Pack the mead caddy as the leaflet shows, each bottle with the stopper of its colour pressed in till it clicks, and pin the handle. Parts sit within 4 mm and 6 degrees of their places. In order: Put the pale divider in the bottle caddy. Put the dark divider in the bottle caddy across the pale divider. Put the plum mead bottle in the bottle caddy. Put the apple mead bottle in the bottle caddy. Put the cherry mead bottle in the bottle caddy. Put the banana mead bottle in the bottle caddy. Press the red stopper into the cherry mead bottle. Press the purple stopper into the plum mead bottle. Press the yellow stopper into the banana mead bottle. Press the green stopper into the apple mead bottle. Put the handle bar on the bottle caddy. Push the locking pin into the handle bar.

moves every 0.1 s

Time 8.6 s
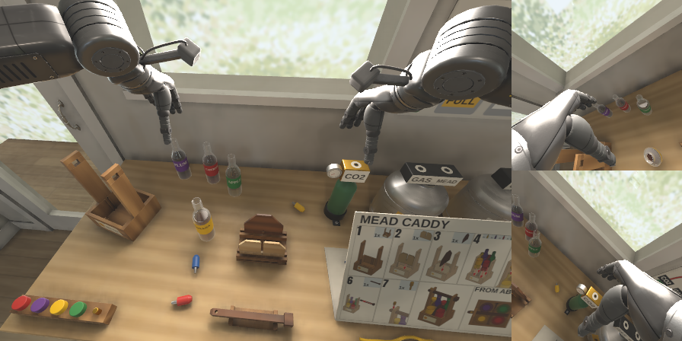C546 R553570340500600500491500600096t515488623i521606624m504606625r487607622l472604602e625530277 L454569354500600500509500400096t515512623i521394624m504394625r487393622l472396602e391521283 E495546

Li501500500r500508501l500501501
Li502500500m501500500r500538496l502520507
Li502500500m502500500r502562471l505552498
Lr502552451l507561471
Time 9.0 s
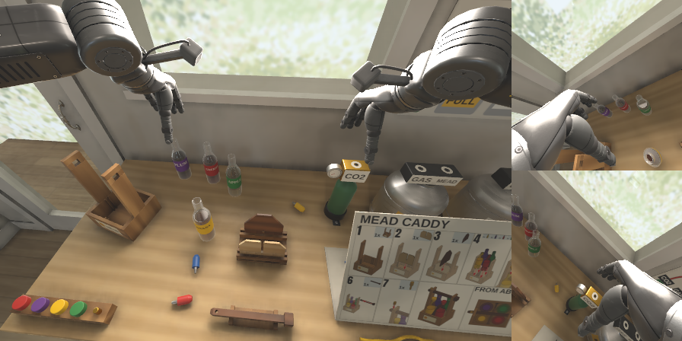C546 R554571340500600500491500600096t515488623i521606624m504606625r487607622l472604602e625531277 L454569354500600500509500400096t515512623i523395624m505394625r487436614l474422609e391521283 E495546

Lr503524452l505539452
Lr501504474l502512465
Ll500500484
Lr500500498
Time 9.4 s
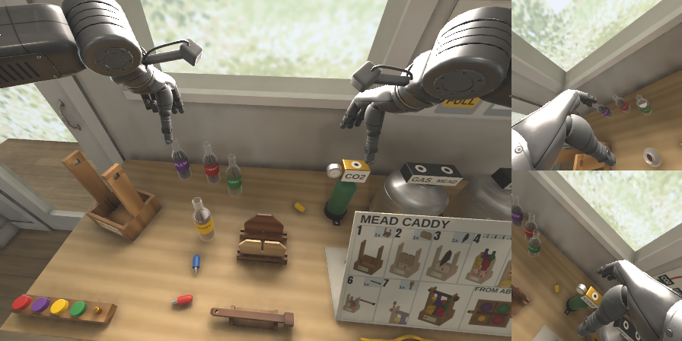C546 R554571341500600500491500600096t515488623i521606624m504606625r487607622l472604602e625531277 L454569354500600500509500400096t515512623i523394624m506394625r490460567l478462563e391521283 E495546

L507507494500501500500t500495501i500509501m500506500r500500499l500499497
L520520485500502500500t500489501i500514501m500511500
L531532477500503500500t500489501i501513500m500512500
L535536474500503500500t500487500i501511500m500512500
